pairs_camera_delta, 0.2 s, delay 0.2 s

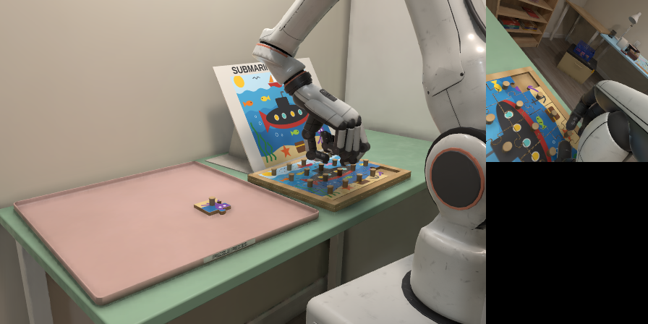R 208 9 1021, 2 95 32, 91 11 -40, 10, tips 25 45 154, 25 89 156, 9 63 103, -14 58 91, -31 57 83. Base. Camera 374, -1 -95 -30

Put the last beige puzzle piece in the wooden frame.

position x=-108 y=+14 z=-42 rotation rx=-0.5 ry=+13.1 rz=+5.2 grip=-1 thumb thumb_x=+0 thumb_y=+0 thumb_z=+0 index index_x=+0 index_y=+0 index_z=+0 middle middle_x=+0 middle_y=-1 middle_z=+2 ring ring_x=+0 ring_y=-1 ring_z=+3 little little_x=+1 little_y=-1 little_z=+1
